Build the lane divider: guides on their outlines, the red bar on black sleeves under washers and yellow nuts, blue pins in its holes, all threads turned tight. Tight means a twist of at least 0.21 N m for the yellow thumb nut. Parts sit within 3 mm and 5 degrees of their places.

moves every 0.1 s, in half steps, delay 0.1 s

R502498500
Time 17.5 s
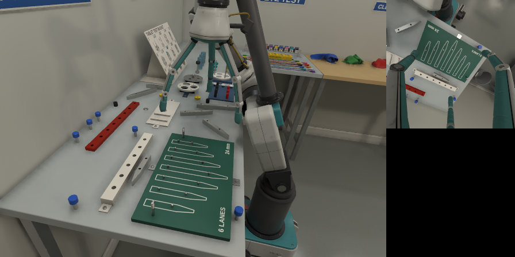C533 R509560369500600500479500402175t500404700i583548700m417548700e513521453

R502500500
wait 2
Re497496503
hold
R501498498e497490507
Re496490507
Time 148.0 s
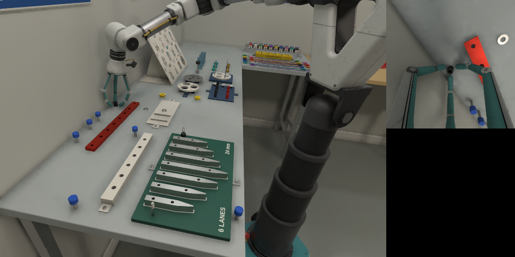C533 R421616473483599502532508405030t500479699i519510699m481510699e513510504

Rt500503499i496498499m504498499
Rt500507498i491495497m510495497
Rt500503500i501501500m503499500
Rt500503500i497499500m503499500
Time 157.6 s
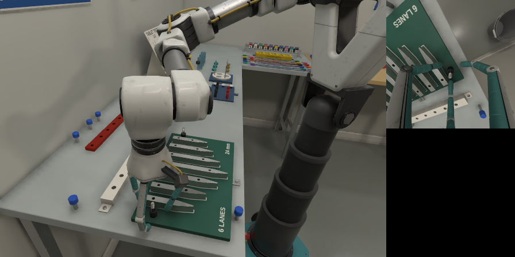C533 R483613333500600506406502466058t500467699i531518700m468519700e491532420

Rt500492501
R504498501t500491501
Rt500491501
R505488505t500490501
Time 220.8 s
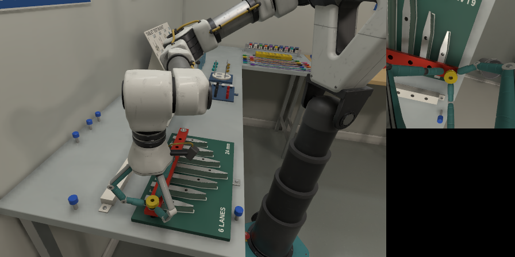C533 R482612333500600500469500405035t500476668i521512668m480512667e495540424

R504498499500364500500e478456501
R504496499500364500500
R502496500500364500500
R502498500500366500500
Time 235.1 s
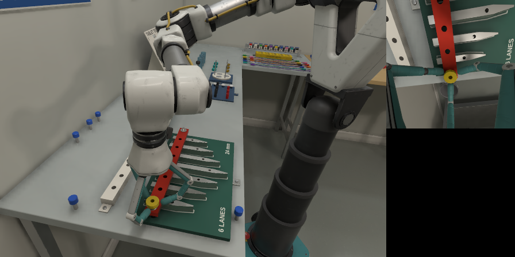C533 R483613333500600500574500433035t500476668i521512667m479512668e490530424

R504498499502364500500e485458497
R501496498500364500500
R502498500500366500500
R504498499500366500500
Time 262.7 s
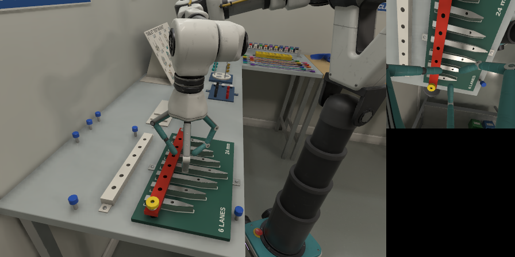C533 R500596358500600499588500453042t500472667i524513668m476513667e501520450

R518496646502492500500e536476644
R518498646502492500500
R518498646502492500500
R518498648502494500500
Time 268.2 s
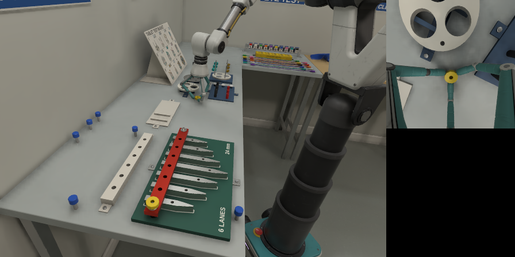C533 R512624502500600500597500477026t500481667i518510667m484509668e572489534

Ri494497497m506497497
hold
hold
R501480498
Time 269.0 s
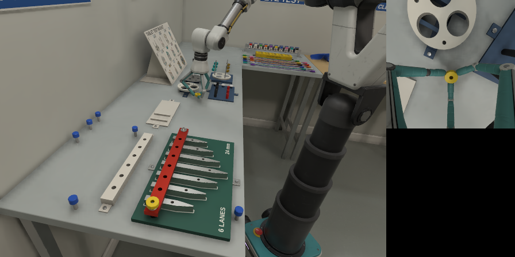C533 R512619501500600500597500477025t500482666i518510667m484509667e575487535

R484424395500466500500e483516498
R479454374500460500500
R478478361500458498500
R477492358500458498500
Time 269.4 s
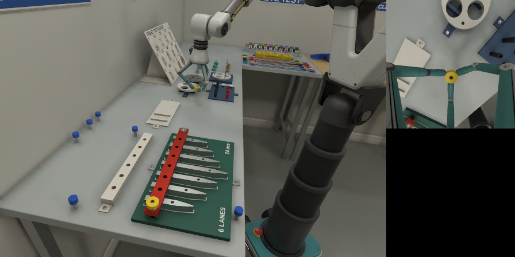C533 R509605485499600500600501495025t500482666i518510667m484509667e573488534

R478496355500456500500
R478498355500456500500
R478498355498458500500
R478498355498458500500
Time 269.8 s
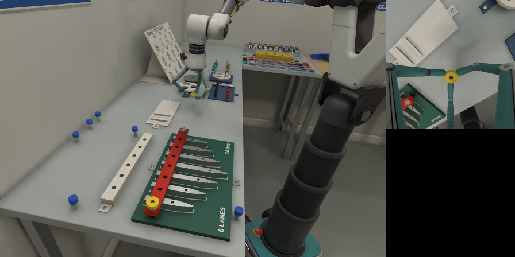C533 R505604460500600501598500522025t500482666i518510667m484509667e555497528

R477498358498458500500e393544429
R479498357500458500500e393542418
R480500361500460500500
R483510375500464500500
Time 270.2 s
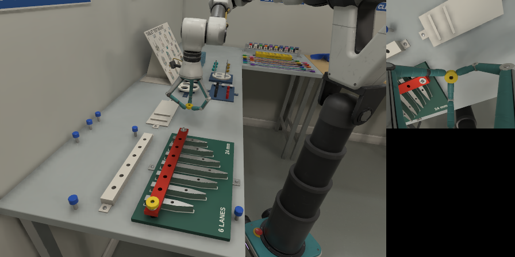C533 R501604435500600500589500546025t500482666i518510667m484509667e535506515

R486518396499470502500
R490524432499480502500
R497526462
R501518485500496500500
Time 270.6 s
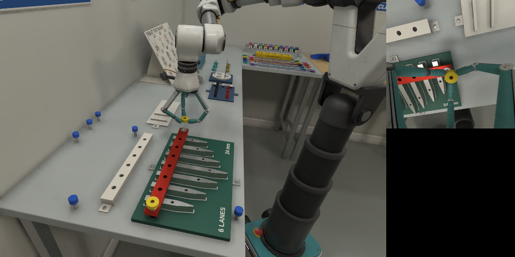C533 R498607416500600500578500562025t500482666i518510667m484509667e522513501

hold
hold
hold
hold
R501498498
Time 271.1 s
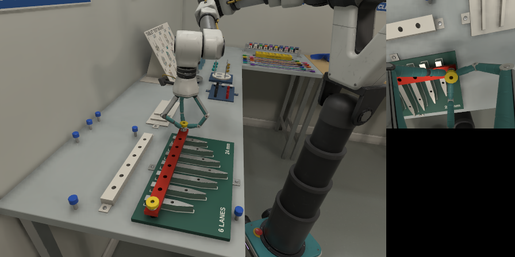C533 R498610414500600500577500564025t500482666i518510667m484509667e521514499

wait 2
R504500499
R502504500t500504499i495496498m506496496
R502508500
R502512500
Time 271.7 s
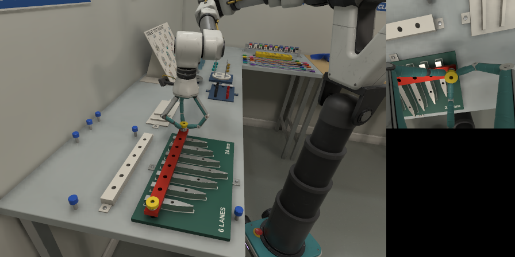C533 R498610414500600500577500564025t500482667i518510667m485509666e521515499

hold
R503504497
R501500498
hold
hold
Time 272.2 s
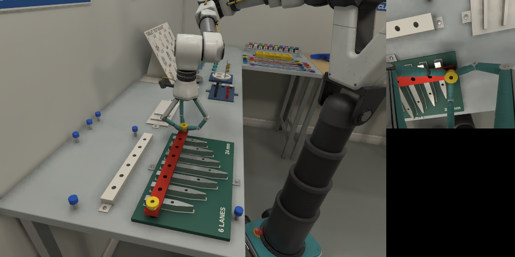C533 R498612414500600500577500564024t500482667i518509667m485509666e521516499

R502500500500522500500t500506498i492497497m507495497
R502500500500548500500t500506497i491496496m508495496
R502500500500586500500
R502500500500614500500
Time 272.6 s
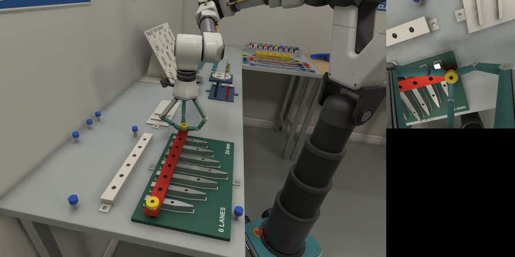C533 R498612414500600500587500549024t500482667i518509667m485509666e521516499

R504498499500632500500e507510503
R504498499500638500500
R503500497500638500500
R503500497500640500500
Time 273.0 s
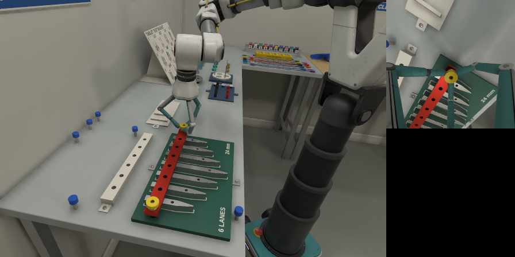C533 R497612414500600500596500473024t500482667i517509667m485509666e522518499

R503500497500640500500
R503498497500640500500
R503498497500640500500
R505500497500640500500e509514504
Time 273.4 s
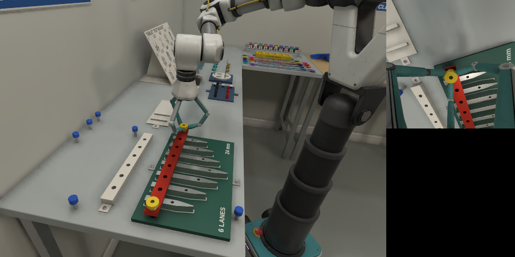C533 R497612414500600500544500410024t500482667i517509667m485509666e524522500

R505500497500640500500t500507497i492498497m507494496
R503498497500640500500
R503498497500640500500
R503498495500640500500
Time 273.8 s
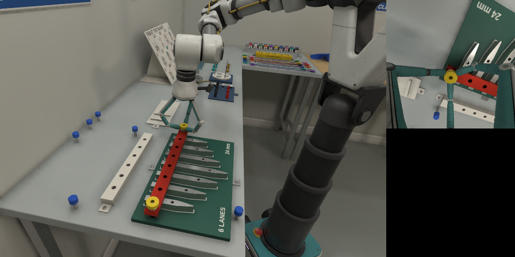C533 R497612414500600500461500408024t500482667i517509667m484508666e525525500

R503500495500638502500
R503500495500638502500e511516502
R503498495500640502500
R503498495500640500500
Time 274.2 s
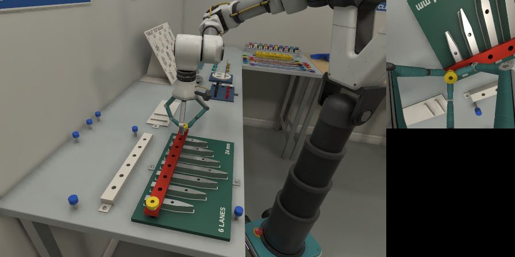C533 R498612414500600500405500468024t500482667i516509666m484508666e527529500

R503498495500640500500
R503500495500640500500
R501500496500640500500e515520501
R501500496500636502500
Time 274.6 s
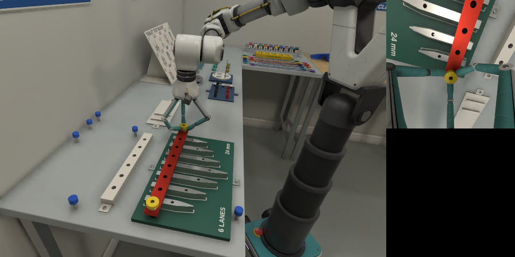C533 R498612414500600500414500550024t500482667i516510666m484509666e529533499

R501498498500618502500
R501498498500592502500
R501498498500556500500i494495497m509495496
hold
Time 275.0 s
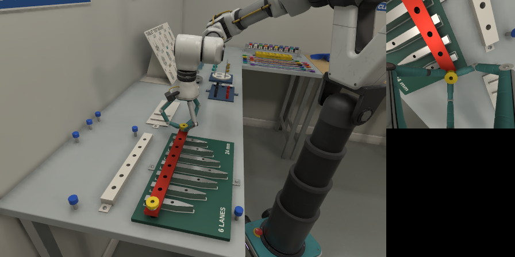C533 R498612414500600500464500593024t500482667i516510667m484509666e531537499

hold
hold
hold
R501500498500496500500t500503498i496498498m504497498
R501500498500488500500t500499500i499500500m501500500
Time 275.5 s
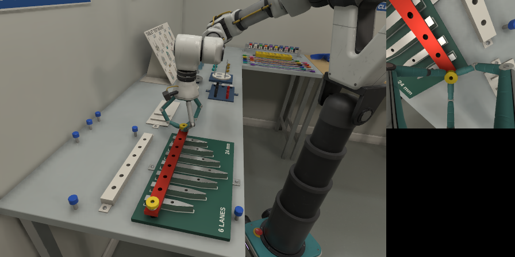C533 R498612414500600500470500595024t500482667i517509667m484509666e532537499

R501498498502468500500i501500500m499500500
R501498498502446500500t500498500i501500500m499501500
R501498498500414500500t500498500i502500500m499501500e489476507
R501500498500386500500t500497500i503501500m499502500
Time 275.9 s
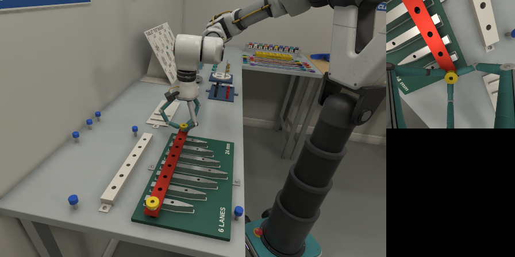C533 R498612414500600500455500589027t500481667i518511667m482510667e531537498

R502498500500368500500m499502500
R502498500500362500500i501501500
R502496500500360500500
R504498499500360500500t500499500e489472507
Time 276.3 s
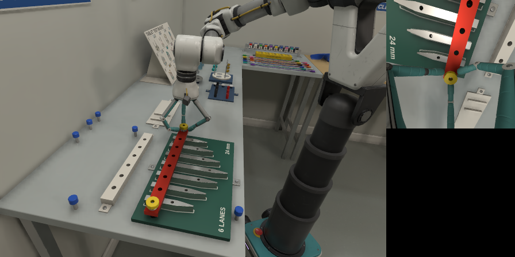C533 R498613414500600500406500535033t500478667i521511667m480512667e529533499

R502498500500360500500
R501498498500360500500m499500500
R501498498500360500500t500499501m499500501
R504498499500360500500
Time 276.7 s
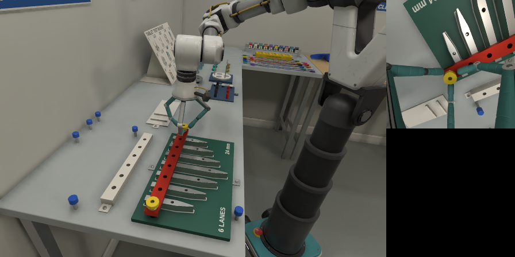C533 R498613414500600500412500453034t500477667i521512667m480512667e527529500

R504498499500360500500e491474504
R504496499500358500500
R502496500500358500500
R501496498500360500500
